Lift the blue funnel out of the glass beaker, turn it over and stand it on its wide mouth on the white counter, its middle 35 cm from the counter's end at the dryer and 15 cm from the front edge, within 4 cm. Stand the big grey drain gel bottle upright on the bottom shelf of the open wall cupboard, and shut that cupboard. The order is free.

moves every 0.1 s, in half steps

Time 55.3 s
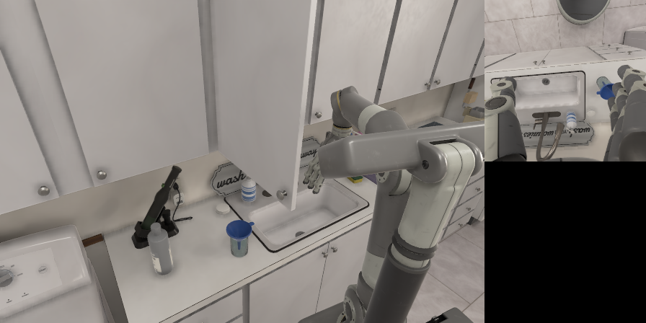C531 R576656470500600500407500462152t500408676i530590678m500590678r470590678e576582371

Rt500501500i500499500m500499500r500499500
R498502502t500505500i500495500m500495500r500495500
R495508507
R488516514500496498500t500504500i500496500m500496500r500496500
R483524522500494498500t500502501i500499500m500499500r500499500
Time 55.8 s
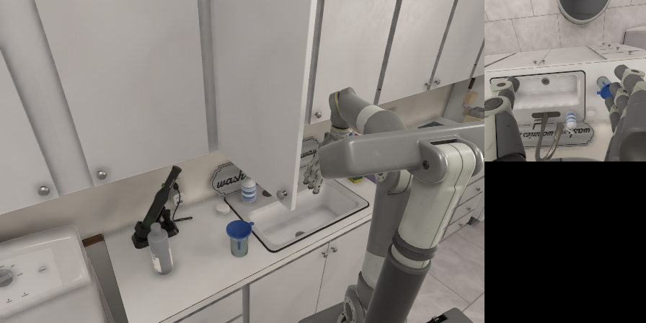C531 R574658472501600500408500461149t500413676i530585678m500585678r470585678e575582373

R476534529500494498500t500509503i500496501m500496501r500496501
R468544538500494498500t500502500i500499500m500499500r500499500
R459554547501492496500t500507502i500496501m500496501r500496501
R454562556501490496500t500496498i500502499m500502499r500502499
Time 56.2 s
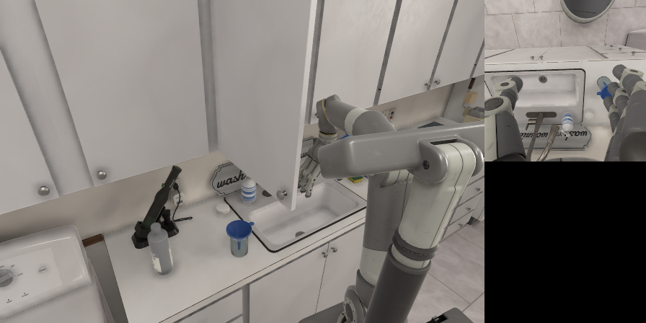C531 R568667480503600499410502456141t500418678i530582679m500582679r470582679e573584383

R449566559501488496500t500502500i500499500m500499500r500499500
R449568561501488496500t500496498i500502499m500502499r500502499
R449570561501488496500
R449570561501488496500
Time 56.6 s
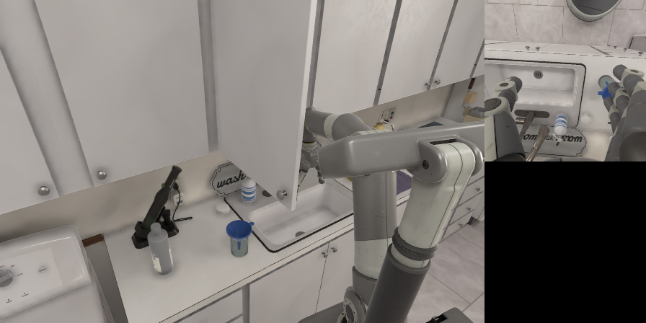C531 R557682493506600499414505449144t500416677i530583678m500583678r470583678e569590399

R449568559503486496500
R449566557505488497500
R455560548508488497500
R460554539510488499500
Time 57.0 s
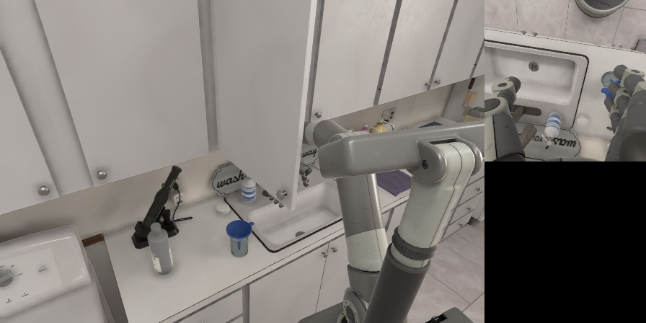C531 R546697506510600501420508441146t500414676i530584678m500584678r470584678e563598413

R466544525516490502500
R471536516521490505500
R478526501525490508500
R485518490529492510500
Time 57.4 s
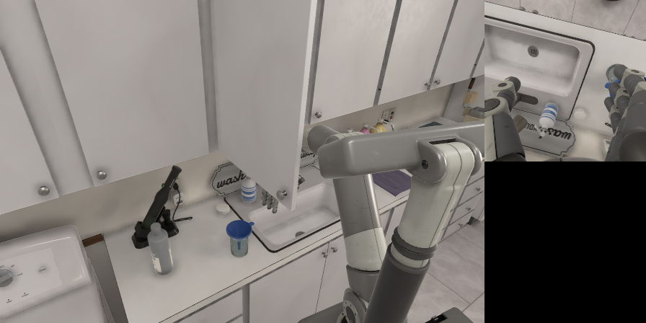C531 R539706510506599515424515436146t500414676i530584678m500584678r470584678e562598413

R488512482533492513500
R491510478534492513500
R491510477536492513500
R491510477536492515500
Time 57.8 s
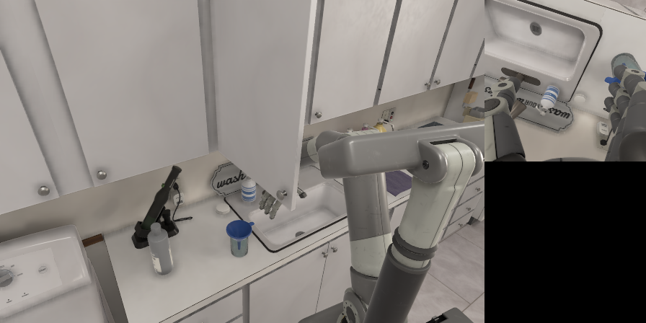C531 R536709506496592540426524437146t500414676i530584678m500584678r470584678e565591400

R491510477534492515500
R493510477534492513500
R491514477533490513500
R487516478530488514500
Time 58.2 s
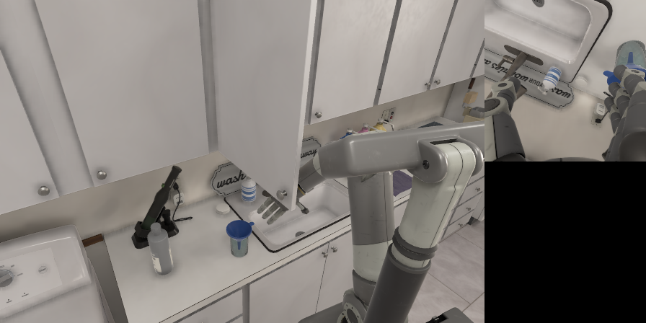C531 R534711502484578561427532439146t500414676i530584678m500584678r470584678e564588392

R488518482528488516500
R490520484524484516500
R490524486520480517500
R488528488516478518500
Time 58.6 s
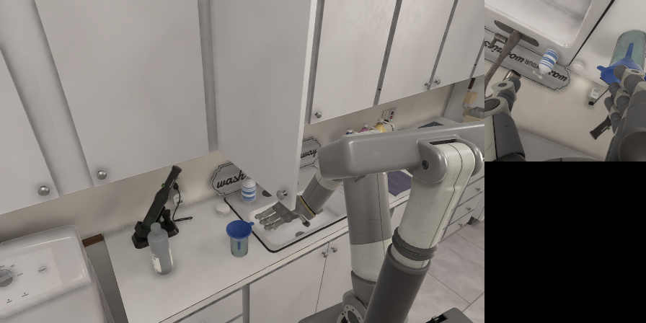C531 R531715498468563571430535437146t500414676i530584678m500584678r470584678e563589396

R487530490511474520500
R485534490509470522500
R485536490505470521500
R487538492505468521500
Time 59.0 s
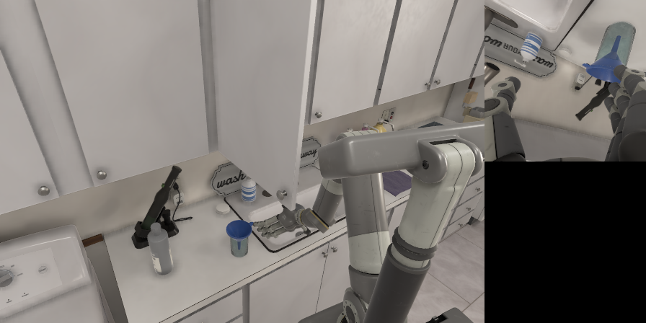C531 R527722496445552566439529426146t500414676i530584678m500584678r470584678e567596410

R485538494505468521500
R487538494503468521500
R486538496503468521500
R485538494505468521500
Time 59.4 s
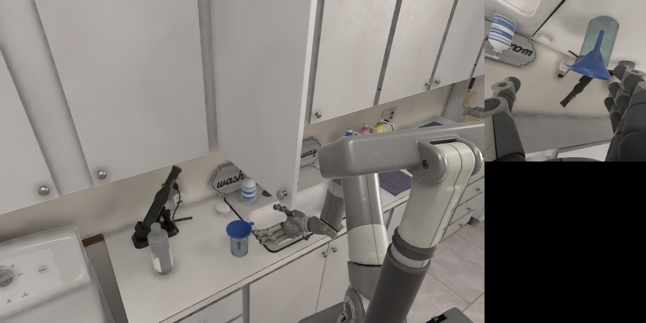C531 R523730494424540551454523414146t500414676i530584678m500584678r470584678e574608427

R485538494505468521500
R486536496505470519500
R488534496504472517500
R489530494504476517500
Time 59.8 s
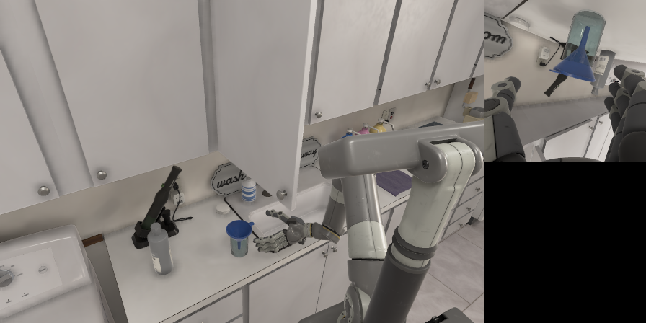C531 R520738492410527533472520406146t500414676i530584678m500584678r470584678e581624441

R489524494502480514500
R492520497503484510500
R494514499503488507500
R496508499501494504500
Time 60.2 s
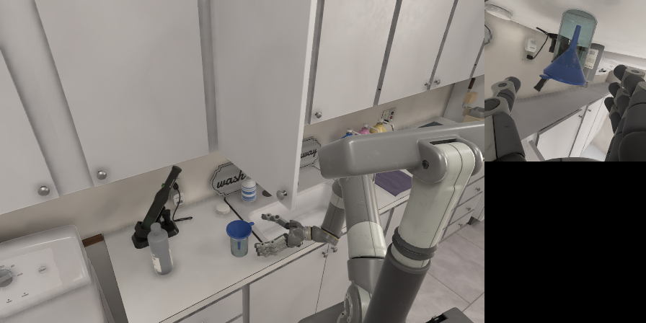C531 R518742491404518521482520404146t500414676i530584678m500584678r470584678e584635447

R498504498500496502500
hold
hold
R488504502501502504500t500504500i500496500m500496500r500496500
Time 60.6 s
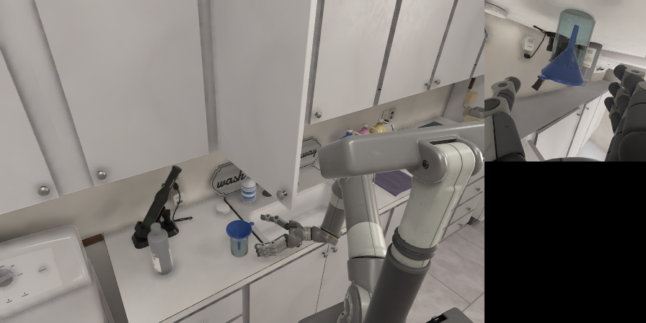C531 R517743490403517520484520403146t500414676i530584678m500584678r470584678e584636447

R473508506503502510500t500504501i500498501m500498501r500498501
R452512509502500516500t500503500i500497500m500497500r500497500
R437514513503500521500t500501500i500499500m500499500r500499500
R435514513501500518500t500504501i500498500m500498500r500498500
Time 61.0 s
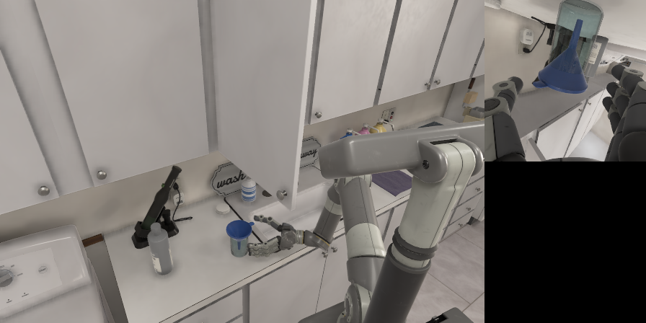C531 R508745492402506520481520404139t500418677i530580678m500580678r470580678e584646451

R440510512500500512500t500499500i500501500m500501500r500501500
R448504511501502506500t500502500i500498500m500498500r500498500
R456500508t500499500i500500499m500500499r500500499
R469498506t500503500i500498500m500498500r500498500
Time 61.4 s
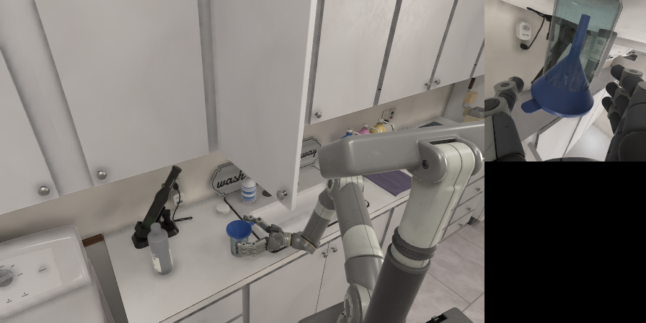C531 R496746495402500520480519404136t500419677i530579678m500579678r470579678e580652454

R481500503t500500499i500501500m500501500r500501500
R492500501t500503500i500498500m500498500r500498500
Rt500501499i500497500m500497500r500497500
Rt500501500i500499500m500499500r500499500
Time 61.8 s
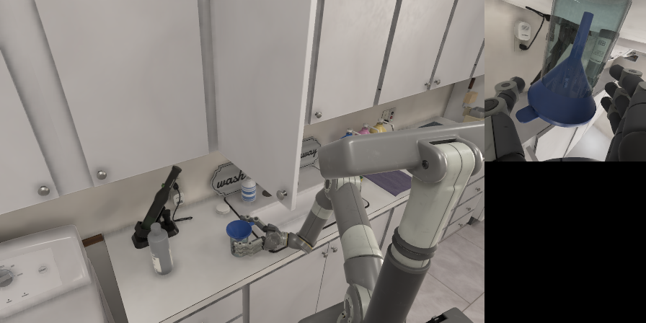C531 R493746495402500521480519404132t500422676i530577678m500577678r470577678e578653454

Rt500504501i500498501m500498501r500498501
Rt500505500i500493500m500493500r500493500
Rt500510500i500489500m500489500r500489500
R500500500t500509499i500490499m500490499r500490499
Rt500507499i500491499m500491499r500491499
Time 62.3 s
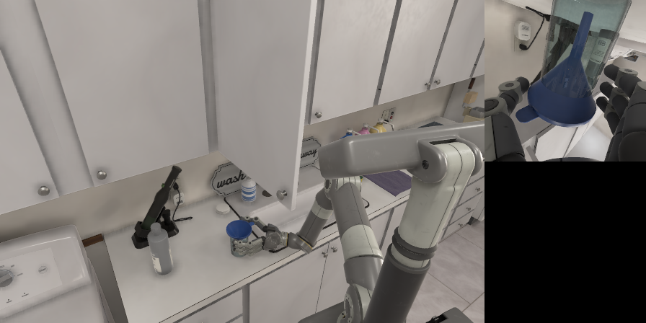C531 R493746495402500521480519404113t500430677i530567678m500567678r470567678e578652454

Rt500505499i500495500m500495500r500495500
Rt500503500i500499500m500499500r500499500
Rt500498500i500497500m500497500r500497500
Rt500500501i500496501m500496501r500495501
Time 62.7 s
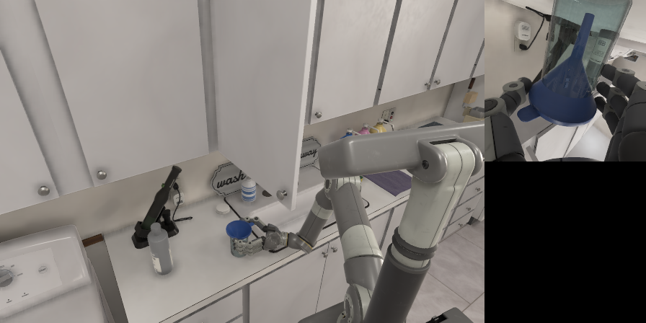C531 R493746495402500521480519404106t500433676i530562678m500562678r470563678e578653454

Rt500506501i500494501m500494501r500493501
Ri500494500m500494500r500493500
Rt500508500i500494500m500494500r500493500
Rr500492500
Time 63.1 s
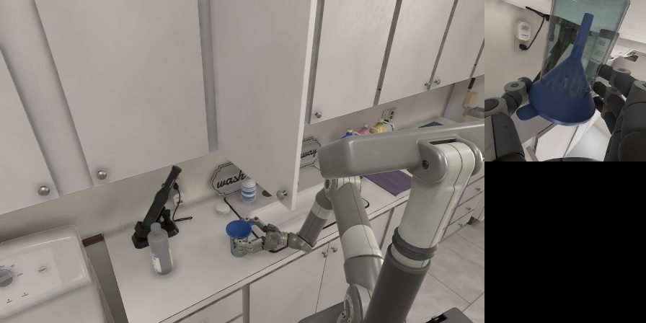C531 R493746495402500521480519404098t500434677i530557678m500555678r470560678e578653454

Rt500505500i500497500r500493500
Rt500503500i500498500m500500499r500494500
Rt500502500i500499500m500501500r500495500
Rt500501500
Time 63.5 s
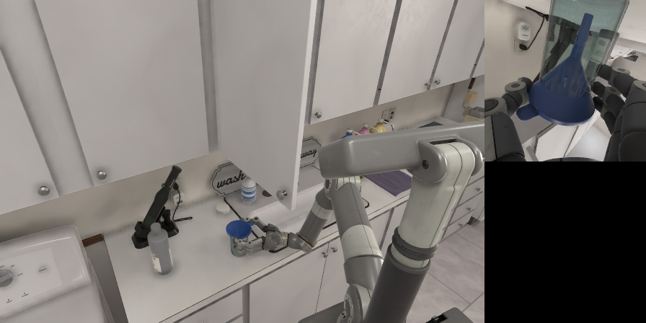C531 R493746495402500521480519404097t500434676i530556678m500554678r470559678e578653454

R500496500i500500499m500502500r500496500
R500490500t500501500
R500476500r500497500
R500456500t500501500
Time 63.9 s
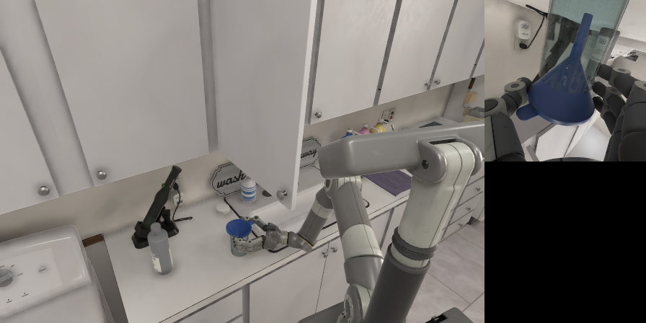C531 R493744495402500521480519404099t500433676i530556677m500556678r470559678e579650453

R500436500i500500501
R500420498t500501500
R500414498
R500412500
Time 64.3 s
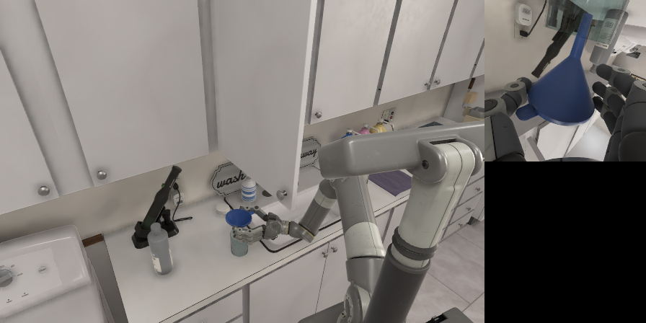C531 R493727495402500521479519404100t500433676i530556678m500556678r470559678e579636447

R500426500
R500448500
R500472500t500501500
R500488502
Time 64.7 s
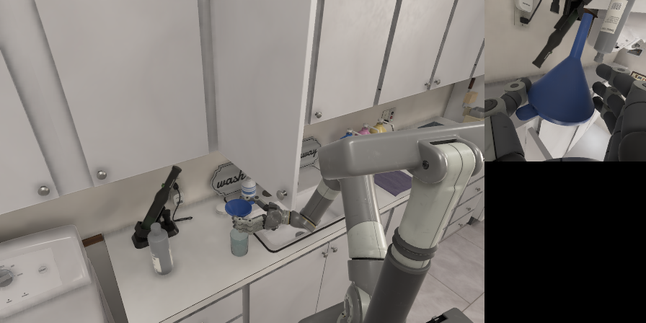C531 R493715495402500521479519404100t500433676i530556678m500556678r470559678e580626442

R500498500
hold
hold
R500500500485500504500
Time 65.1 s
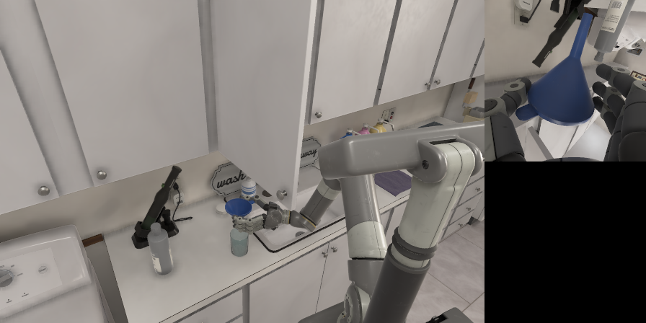C531 R493715495402500521480519404100t500432676i530556678m500556678r470559678e580626442

R500500500467500507500
R500500500450498511500
R500500500437498513500
R502500502425500515500
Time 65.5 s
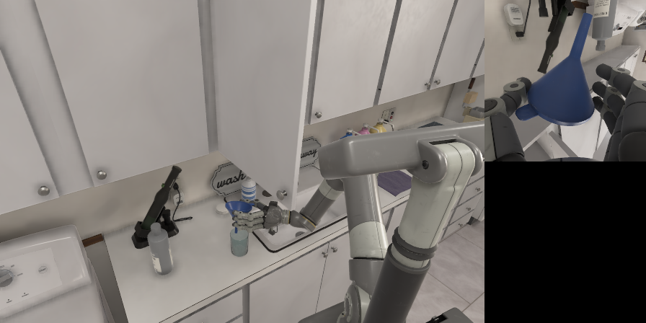C531 R493715495402500520480482404100t500432676i530556678m500556678r470559678e583627442

R502498500415500518500
R500500498408500519500
R500500500406500519500
R500500500406498519500
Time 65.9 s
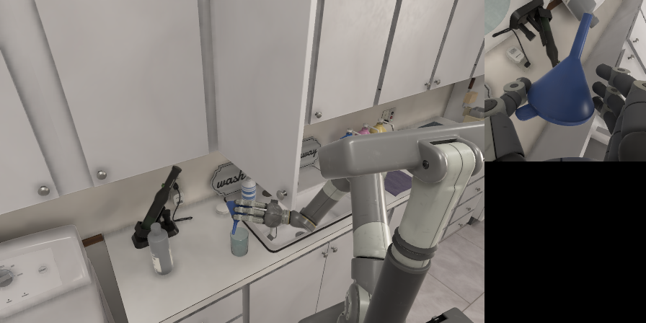C531 R493715495402500521487423438100t500432676i530556678m500556678r470559678e589628442

R500500500406498519500
R502500500410500519500
R500498500417500518500
R500500500427500516500
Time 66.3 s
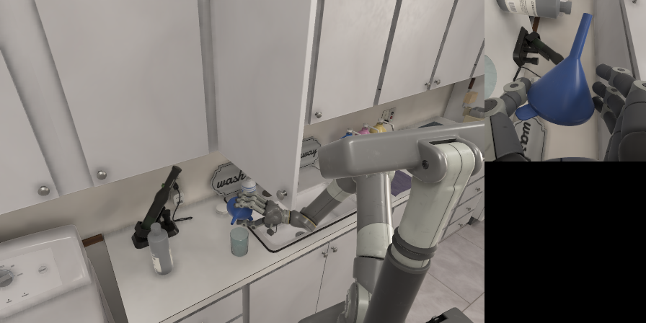C531 R493715495402500520500400502100t500432676i530556678m500556678r470559678e595630442

R498500500439500513500
R495502495454502512500
R487504490462506509500
R474510482467510507500
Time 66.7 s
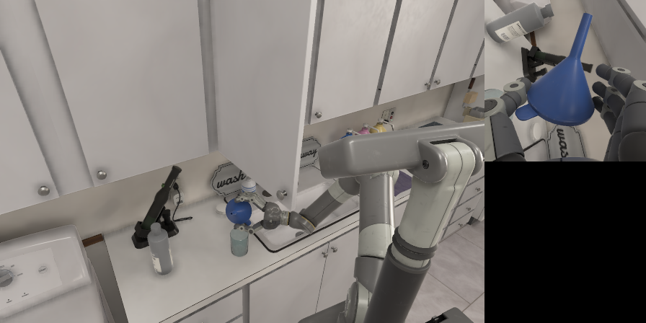C531 R492715494403500523510409539100t500432676i530556678m500556678r470559678e598632442

R461514474469516508500
R450516469471520508500
R446518466471522508500e480512511
R447518464471522506500
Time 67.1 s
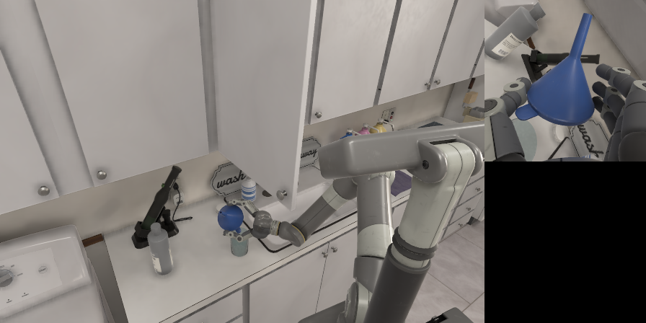C531 R482719489407500536522421557100t500432676i530556678m500556678r470559678e595635444

R445520462471522506500
R447518464471524508500
R446518466471524508500
R448524468471522506500
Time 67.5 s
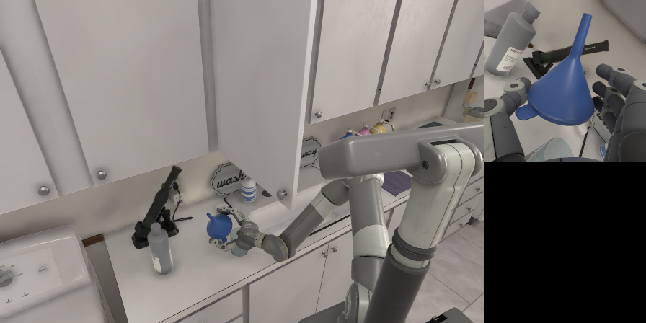C531 R470723481414506551537437569100t500432676i530556678m500556678r470559678e590641449

R448532470471522506500
R454546479471522506500e454560526
R460560486471522506500e456572526
R463572493471524508500e456586524
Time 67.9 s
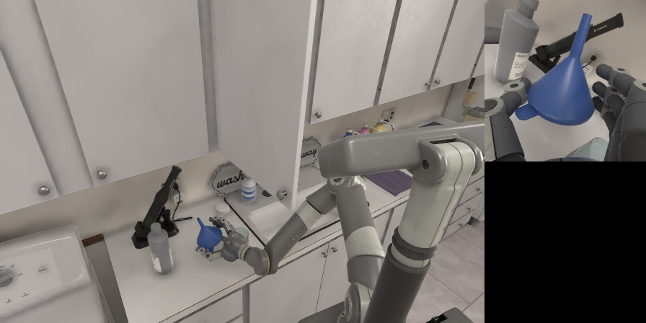C531 R460733476423515563551456573100t500432676i530556678m500556678r470559678e581654454

R464578495471522508500
R466580497473520506500
R470578498475520504500
R476572497479516505500
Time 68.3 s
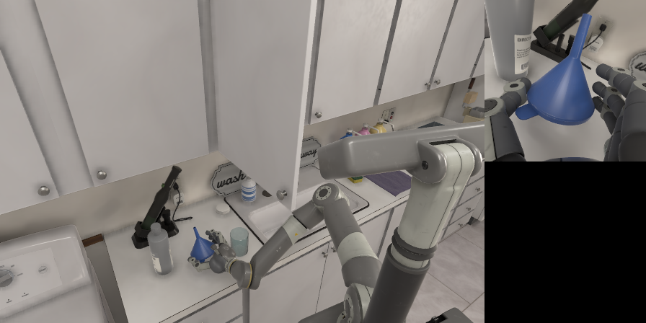C531 R453751476433525570565474571100t500432676i530556678m500556678r470559678e571674457

R484566498485512504500
R492554499
R498544498498502500500
R503534496
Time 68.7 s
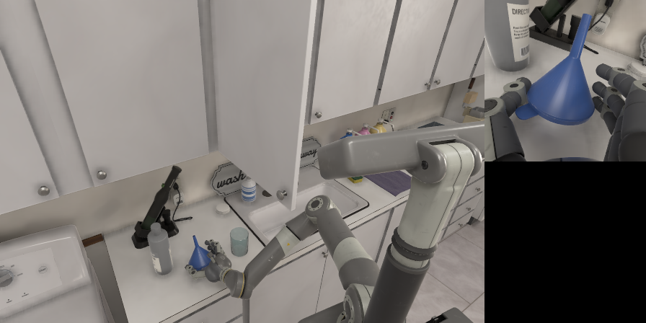C531 R450764475437528572570480569100t500432676i530556678m500556678r470559678e567685457

R505526495
R505520495
R505516497
R502510498498500500500
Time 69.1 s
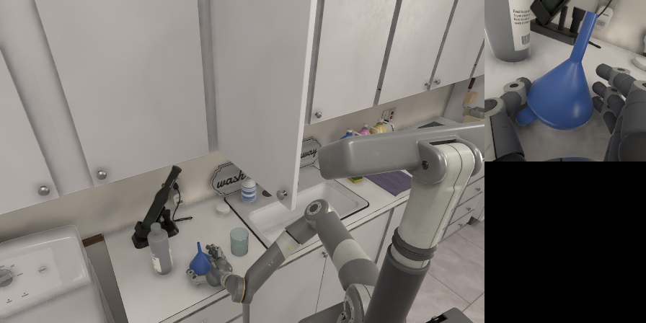C531 R451769474437529572570480569100t500432676i530556678m500556678r470559678e567689456

R502506498
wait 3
Rt500501500r500499500
Rt500501500r500499500
Rt500498500i500502500m500502500r500502500
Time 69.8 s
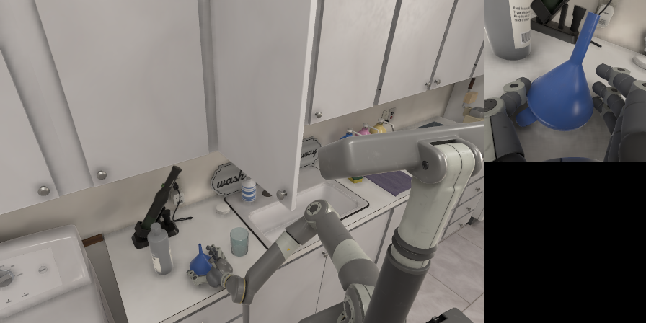C531 R451769474437529572569480569100t500432676i530556678m500556678r470559678e567689456

Rt500497500i500503500m500503500r500503500
Rt500495500i500505500m500505500r500504500
Rt500492500i500510500m500511500r500509500
Rt500491500i500511500m500512500r500513500
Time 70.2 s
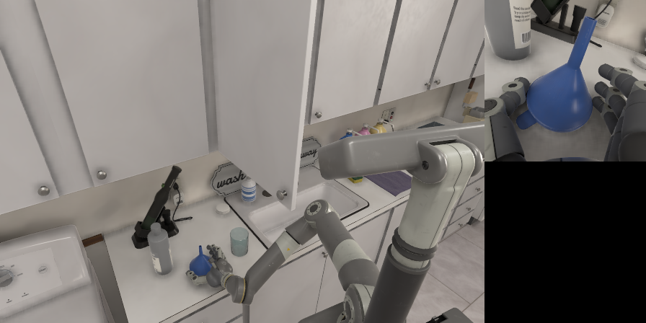C531 R451769474437529572569480569110t500428676i530562679m500562678r470561678e567689456

Rr500514500
R500504500t500495499r500507499
Rt500497499r500500499
R498500500r500497500
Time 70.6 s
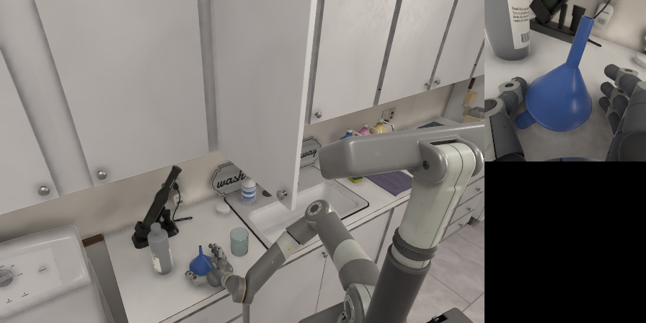C531 R452769474437529572570481569122t500424676i530569679m500570678r470573678e567689456

R498496500t500498499
R498484498
R499468494t500502500r500499500
R499454490502498502500t500505501
